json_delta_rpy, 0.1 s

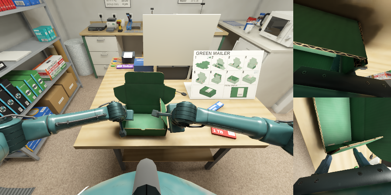R 465 -107 81, 50 7 -86, 86 10 51, 67. L 531 116 21, 53 -2 -85, 3 100 -1, 14. Base. Head 0 43. Camera 110 1 560, 73 0 -68, 0 -100 0

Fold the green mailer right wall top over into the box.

{"right": {"position": {"x": -0.6, "y": 3.9, "z": 0.4}, "rotation": {"roll": -0.3, "pitch": 0.5, "yaw": 8.9}}}
